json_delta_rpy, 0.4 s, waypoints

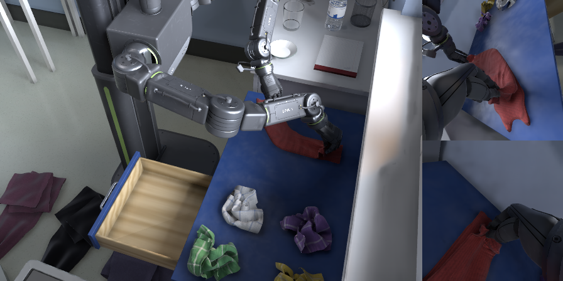R 664 -61 143, 0 -1 -100, 100 0 0, 0, tips 12 34 104, 19 44 106, 2 43 105, -11 38 102, -23 39 92. L 434 73 144, 11 9 -99, -64 77 0, 0, tips 13 -34 105, 18 -45 106, 3 -40 106, -11 -38 103, -23 -39 92. Base. Camera 606 -992 1217, -23 60 -77, 95 32 -3

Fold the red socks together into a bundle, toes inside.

{"right": {"position": {"x": 2.3, "y": 5.5, "z": -10.1}, "rotation": {"roll": 0.0, "pitch": -0.2, "yaw": 0.0}, "thumb": {"thumb_x": 8.3, "thumb_y": 43.7, "thumb_z": -34.3}, "index": {"index_x": -4.4, "index_y": -28.1, "index_z": -17.1}, "middle": {"middle_x": 2.7, "middle_y": -13.7, "middle_z": -8.6}, "ring": {"ring_x": 0.1, "ring_y": 0.3, "ring_z": -0.4}, "little": {"little_x": 0.1, "little_y": 0.0, "little_z": 0.0}}, "left": {"position": {"x": 2.7, "y": 6.5, "z": -10.6}, "rotation": {"roll": 0.1, "pitch": 0.0, "yaw": 0.0}, "thumb": {"thumb_x": 7.3, "thumb_y": -47.0, "thumb_z": -36.3}, "index": {"index_x": -3.4, "index_y": 29.6, "index_z": -17.2}, "middle": {"middle_x": 2.2, "middle_y": 14.7, "middle_z": -9.9}, "ring": {"ring_x": 0.0, "ring_y": 0.1, "ring_z": 0.0}}, "base": {"forward": -0.2, "left": 0.0, "turn_left": 0.0}}
